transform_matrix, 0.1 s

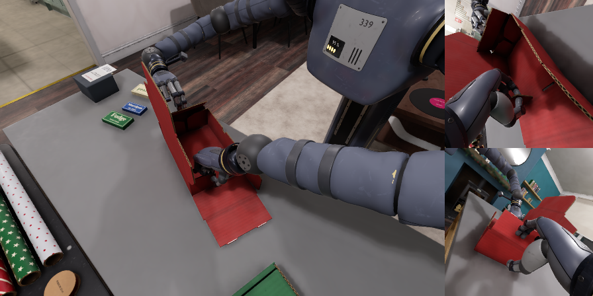R 514 -233 82, 2 66 -75, 3 75 66, 58, tips 15 10 124, 24 82 125, 6 83 125, -10 40 66, -22 39 60. L 542 28 31, 35 -2 -94, -6 100 -4, 0, tips 18 -38 106, 19 -52 108, 6 -45 63, -10 -42 56, -22 -42 51. Base. Camera 644 337 526, -28 -59 -75, -88 47 -5
right matrix: -0.999 0.029 0.025 0.514 0.038 0.747 0.664 -0.233 0.001 0.664 -0.747 0.082; gripper: 0.058; thumb: 0.015 0.010 0.124; index: 0.024 0.082 0.125; middle: 0.006 0.083 0.125; ring: -0.010 0.040 0.066; little: -0.022 0.039 0.060
left matrix: -0.936 -0.058 0.346 0.542 -0.068 0.998 -0.017 0.028 -0.344 -0.040 -0.938 0.031; gripper: 0.000; thumb: 0.018 -0.038 0.106; index: 0.019 -0.052 0.108; middle: 0.006 -0.045 0.063; ring: -0.010 -0.042 0.056; little: -0.022 -0.042 0.051
base: 0.000 0.000 0.000

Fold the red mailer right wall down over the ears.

right matrix: -0.999 0.029 0.023 0.515 0.037 0.753 0.657 -0.205 0.002 0.658 -0.753 0.082; gripper: 0.059; index: 0.023 0.084 0.125; middle: 0.006 0.083 0.126; ring: -0.009 0.040 0.065; little: -0.021 0.040 0.059
left matrix: -0.939 -0.062 0.339 0.545 -0.070 0.997 -0.012 0.030 -0.338 -0.035 -0.941 0.026; thumb: 0.020 -0.054 0.096; index: 0.023 -0.036 0.097; ring: -0.011 -0.042 0.056; little: -0.021 -0.041 0.052
